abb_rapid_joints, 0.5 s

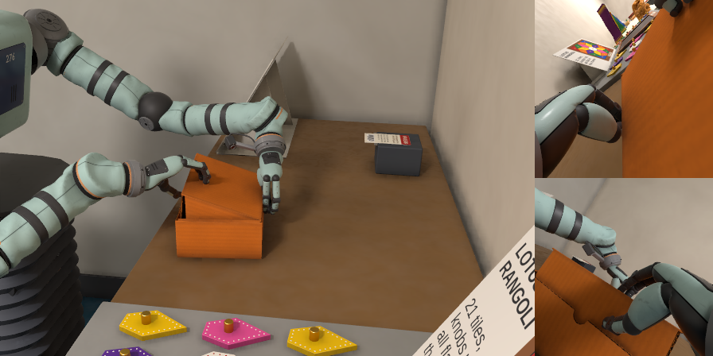R joints 30 37 -38 123 14 -43 66, 498 -27 107, 44 55 -71, 72 26 65, 39, tips 13 13 105, 18 63 105, 3 66 105. L joints 64 13 -14 53 91 -82 -29, 640 13 51, 3 -25 -97, -32 91 -24, 0, tips 10 -41 102, 17 -36 103, 3 -41 104. Torso joints 194. Base. Camera 772 -1045 556, -12 92 -38, 99 13 2
T_ROB_R: MoveAbsJ [30.3,36.7,-37.9,123.1,13.5,-42.8,66.5], vmax, fine, tool0;
T_ROB_R: g_MoveTo 38.6;
T_ROB_R: Set_thumb [13.4,13.1,104.6];
T_ROB_R: Set_index [18.2,62.8,105.0];
T_ROB_R: Set_middle [3.1,65.6,105.4];
T_ROB_L: MoveAbsJ [64.2,13.3,-14.4,53.2,91.0,-82.2,-28.8], vmax, fine, tool0;
T_ROB_L: g_MoveTo 0.0;
T_ROB_L: Set_thumb [10.4,-41.1,101.6];
T_ROB_L: Set_index [17.1,-35.5,102.8];
T_ROB_L: Set_middle [3.4,-41.1,104.5];
Set_torso [194.2];
Set_base [0.0,0.0,0.0];

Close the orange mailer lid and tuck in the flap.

T_ROB_R: MoveAbsJ [40.8,37.9,-39.3,125.2,39.8,-71.7,74.8], vmax, fine, tool0;
T_ROB_R: g_MoveTo 39.3;
T_ROB_R: Set_thumb [13.4,12.3,104.7];
T_ROB_R: Set_index [18.2,63.8,105.0];
T_ROB_R: Set_middle [3.2,65.4,105.3];
T_ROB_L: MoveAbsJ [64.0,13.4,-14.5,53.6,90.9,-82.2,-28.5], vmax, fine, tool0;
T_ROB_L: Set_thumb [18.5,-70.7,80.8];
T_ROB_L: Set_index [15.3,-17.4,90.5];
T_ROB_L: Set_middle [4.7,-28.8,96.9];
Set_base [0.1,0.0,0.0];
